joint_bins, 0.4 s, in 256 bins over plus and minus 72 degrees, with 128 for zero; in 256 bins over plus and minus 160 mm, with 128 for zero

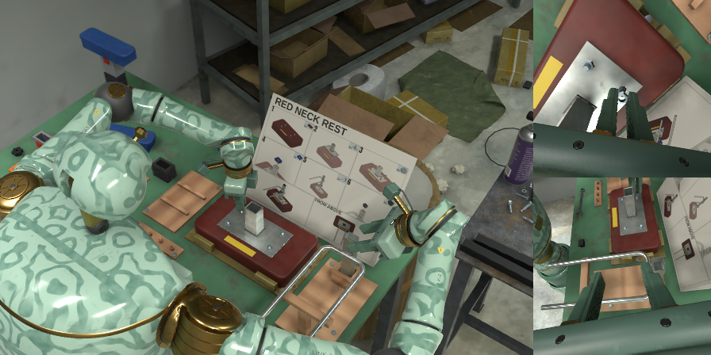R joints 67 63 -41 90 -97 115 -104, 470 -295 261, -7 74 -67, 100 9 -1, 47. L joints 104 16 -114 85 -104 80 159, 514 70 86, 0 -1 -100, 89 45 0, 12. Torso joints 323. Base. Camera -290 -664 1298, 54 44 -72, 61 -79 -2

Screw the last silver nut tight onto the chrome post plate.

128 128 128 128 128 128 128 108 125 127 127 126 127 126 129 1 128 128 128 128
